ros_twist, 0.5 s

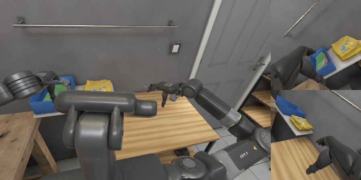R 471 -300 252, 30 17 -94, 81 47 34, 96, tips 15 -12 123, 21 105 124, 4 106 126, -12 106 122, -28 104 102. L 493 190 352, 41 0 -91, -91 1 -41, 96, tips 15 12 123, 21 -104 125, 4 -106 125, -13 -107 122, -28 -104 102. Base. Camera -86 -13 731, 78 -23 -58, -24 -97 6

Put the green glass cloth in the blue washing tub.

finished: true
